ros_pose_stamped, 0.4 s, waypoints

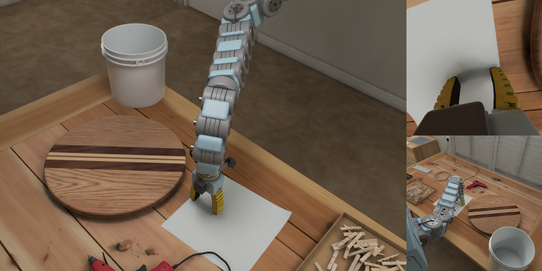R 565 -471 11, 0 0 -100, -88 -48 0, 65. Base. Camera 1261 -826 979, -68 32 -66, 40 92 4
pose: {position: {x: 0.5646, y: -0.4710, z: 0.0110}, orientation: {x: 0.859, y: -0.511, z: 0.001, w: 0.000}}
gripper: {position: 0.0651}
base: {forward: 0.0000, left: 0.0000, turn_left: 0.000}

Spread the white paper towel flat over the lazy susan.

pose: {position: {x: 0.5634, y: -0.4711, z: 0.0051}, orientation: {x: 0.859, y: -0.511, z: 0.002, w: 0.001}}
gripper: {position: 0.0625}
base: {forward: 0.0001, left: 0.0000, turn_left: 0.000}
